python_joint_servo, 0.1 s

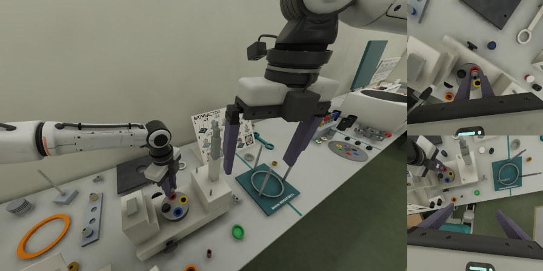R joints 131 43 -96 115 127 -98 73, 336 -162 1160, 0 0 -100, 0 -100 0, 128. L joints 98 18 -110 89 98 -73 128, 474 61 905, 0 0 -100, 87 -50 0, 24. Torso joints 386. Base. Head -9 35. Camera 157 -14 1371, 81 -13 -58, -16 -99 0
right.servo_j([2.286, 0.755, -1.669, 2.003, 2.209, -1.710, 1.267])
right.gripper.move(0.128)
left.servo_j([1.714, 0.323, -1.912, 1.554, 1.718, -1.277, 2.234])
left.gripper.move(0.024)
torso.move(0.386)
base.move(0.000, 0.000, 0.000)
head.move(-0.160, 0.616)

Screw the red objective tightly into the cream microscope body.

left.servo_j([1.712, 0.322, -1.913, 1.554, 1.716, -1.275, 2.234])
left.gripper.move(0.018)
